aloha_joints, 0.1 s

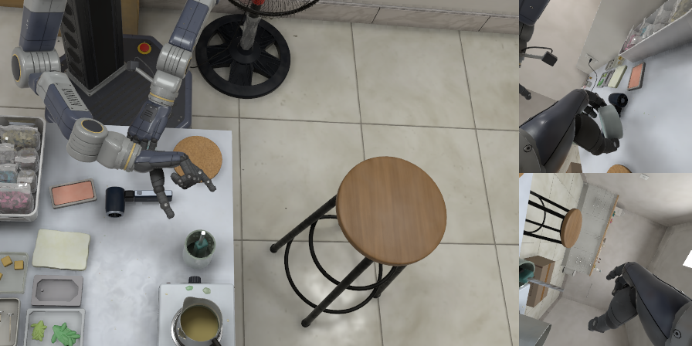R joints 63 30 -43 90 79 -55 -127, 607 -329 290, 94 -15 -31, 20 98 10, 59, tips 15 -4 124, 15 97 125, 6 43 74, -10 40 66, -22 39 60. L joints -25 29 -43 69 21 -35 -22, 404 -267 90, 33 -23 -92, -14 95 -29, 62, tips 15 -10 125, 20 -87 125, 4 -87 125, -12 -81 122, -28 -83 109. Torso joints 609. Camera 873 -707 1560, -15 38 -91, 72 68 16
[-0.436, 0.515, -0.748, 1.202, 0.366, -0.612, -0.379, 0.65, 0.015, -0.010, 0.125, 0.020, -0.087, 0.125, 0.004, -0.087, 0.125, -0.012, -0.081, 0.122, -0.028, -0.083, 0.109, 1.103, 0.530, -0.744, 1.578, 1.382, -0.952, -2.211, 0.62, 0.015, -0.004, 0.124, 0.015, 0.097, 0.125, 0.006, 0.043, 0.074, -0.010, 0.040, 0.066, -0.022, 0.039, 0.060, 0.609]

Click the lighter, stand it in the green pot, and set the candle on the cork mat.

[-0.414, 0.509, -0.700, 1.214, 0.411, -0.663, -0.310, 0.49, 0.016, -0.032, 0.122, 0.020, -0.073, 0.125, 0.004, -0.077, 0.124, -0.012, -0.081, 0.122, -0.028, -0.083, 0.109, 1.103, 0.530, -0.744, 1.578, 1.382, -0.952, -2.211, 0.62, 0.016, -0.004, 0.124, 0.015, 0.097, 0.125, 0.006, 0.043, 0.074, -0.010, 0.040, 0.066, -0.021, 0.039, 0.060, 0.609]
